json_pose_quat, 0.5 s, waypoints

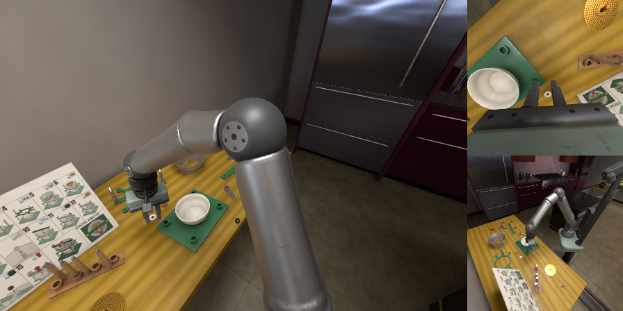R 462 280 133, -2 8 -100, -22 97 9, 24. Base. Camera 15 127 703, 75 -21 -62, -26 -96 0
{"arm": {"position": [0.462, 0.280, 0.133], "rotation": [0.006, 0.111, -0.993, -0.043], "gripper": 0.024}, "base": [0.000, 0.000, 0.000]}

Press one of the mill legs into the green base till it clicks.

{"arm": {"position": [0.416, 0.403, 0.158], "rotation": [0.001, 0.096, -0.995, -0.011], "gripper": 0.028}}
